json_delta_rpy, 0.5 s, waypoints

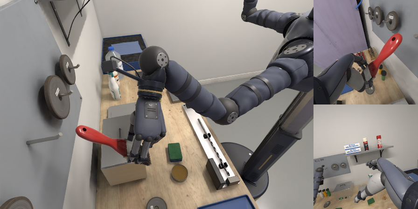R 439 -85 705, 1 85 -52, 89 23 39, 96, tips 15 -12 123, 21 106 124, 4 106 125, -13 107 122, -28 104 102. L 391 784 431, 26 31 -92, 73 -68 -2, 43, tips 16 -17 124, 24 -77 125, 7 -74 125, -10 -43 56, -22 -42 51. Camera 209 933 792, 41 -60 -69, -84 -54 -3

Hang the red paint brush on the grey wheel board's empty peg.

{"right": {"position": {"x": -0.2, "y": -0.5, "z": 0.1}}, "left": {"position": {"x": 17.4, "y": 13.5, "z": 14.0}, "rotation": {"roll": -0.9, "pitch": 2.7, "yaw": -0.4}, "grip": 0.30, "thumb": {"thumb_x": 4.0, "thumb_y": -34.7, "thumb_z": -10.9}, "index": {"index_x": -2.6, "index_y": 20.5, "index_z": -5.0}, "middle": {"middle_x": -0.6, "middle_y": 16.1, "middle_z": -5.4}, "ring": {"ring_x": -0.1, "ring_y": -0.3, "ring_z": -0.2}, "little": {"little_x": 0.7, "little_y": 0.9, "little_z": 0.7}}}
